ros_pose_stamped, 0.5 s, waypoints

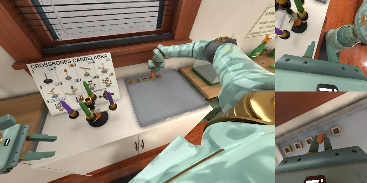R 598 -528 74, 34 -18 -92, -48 -88 -1, 17. L 403 133 173, -14 -55 -82, -97 25 0, 40. Base. Head -37 48. Camera 155 -47 550, 54 -40 -74, -60 -80 0
right_pose: {position: {x: 0.5980, y: -0.5281, z: 0.0744}, orientation: {x: 0.950, y: -0.245, z: 0.189, w: 0.045}}
right_gripper: {position: 0.0171}
left_pose: {position: {x: 0.4031, y: 0.1335, z: 0.1731}, orientation: {x: 0.583, y: -0.756, z: 0.182, w: 0.235}}
left_gripper: {position: 0.0403}
base: {forward: 0.0000, left: 0.0000, turn_left: 0.000}
head: {pan: -0.639, tilt: 0.833}

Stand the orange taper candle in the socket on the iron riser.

right_pose: {position: {x: 0.5971, y: -0.5150, z: 0.1201}, orientation: {x: 0.950, y: -0.245, z: 0.189, w: 0.045}}
right_gripper: {position: 0.0121}
left_pose: {position: {x: 0.4029, y: 0.1335, z: 0.1733}, orientation: {x: 0.584, y: -0.755, z: 0.183, w: 0.236}}
head: {pan: -0.638, tilt: 0.834}
